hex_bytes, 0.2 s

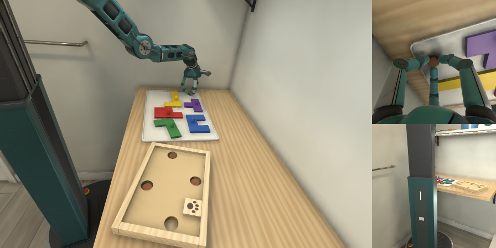R 65 434 990, 0 100 0, -62 0 -79, 24, tips 0 -20 152, 17 10 152, -17 10 152. Base. Camera 1319, 5 56 83, 100 -9 0

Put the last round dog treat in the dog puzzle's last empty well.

7E27E77FD800800800C508007E17FF81A80D8007E680D800800800800
